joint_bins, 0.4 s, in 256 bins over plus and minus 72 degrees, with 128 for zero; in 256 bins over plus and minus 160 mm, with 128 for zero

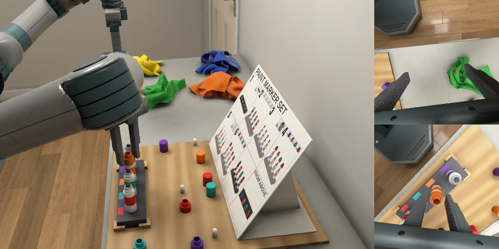R joints 115 22 -106 121 -73 73 -31, 460 -41 117, 0 0 -100, 83 56 0, 39. L joints 116 68 -87 117 -68 109 -127, 456 396 244, 0 0 -100, 0 100 0, 128. Torso joints 583. Camera 496 -974 746, 12 86 -50, 99 -16 -4

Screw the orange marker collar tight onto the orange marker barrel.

121 130 136 128 125 135 49 78 128 128 128 128 128 128 128 255 128
